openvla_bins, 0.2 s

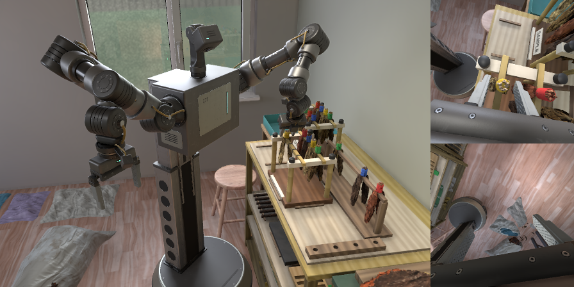R -253 131 913, 3 89 46, -61 38 -70, 110. L 322 -46 1540, -4 52 86, 99 -9 10, 44. Camera 931, -3 -89 -46

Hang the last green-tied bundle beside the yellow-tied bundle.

128 128 128 128 128 128 255 128 120 124 128 128 128 101
